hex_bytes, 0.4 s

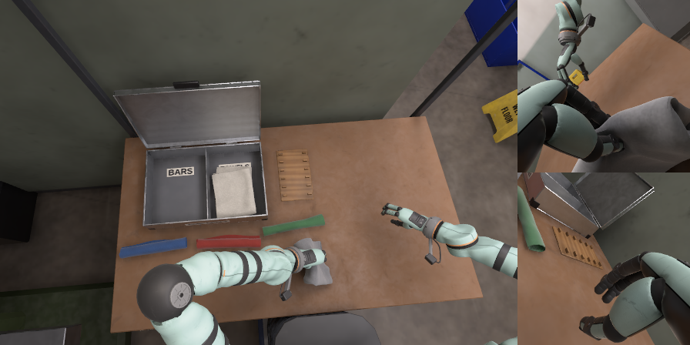R 417 929 193, -26 94 22, -71 -34 62, 28, tips 13 19 104, 18 60 105, 3 59 105. L 166 898 61, 19 98 5, -94 20 -28, 4, tips 12 -26 105, 18 -42 106, 6 -44 106. Base. Camera 1891, 0 94 35, 100 0 0

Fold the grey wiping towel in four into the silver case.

800800800800800800A648008008008008008008008008006BF76C57C64A7C5648FFF800800800800800800800800800800800800
